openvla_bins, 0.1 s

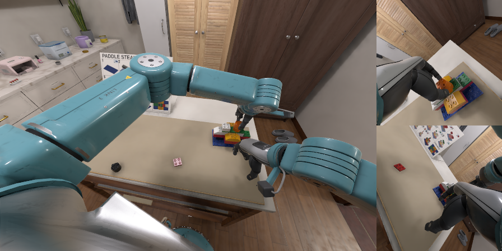R 177 125 412, 0 68 73, -26 -70 66, 49, tips 15 3 125, 15 90 126, 6 44 75. L 215 -10 525, -1 70 72, -12 71 -69, 18, tips 15 -24 124, 15 -69 125, 7 -45 63. Base. Head 27 47. Camera 497, 0 -68 -73

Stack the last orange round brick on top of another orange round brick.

128 128 128 128 128 128 130 128 128 128 128 128 128 128 128 128 118 125 123 128 138 139 60 128 130 128 128 126 128 128 128 130 128 128 128 128 128
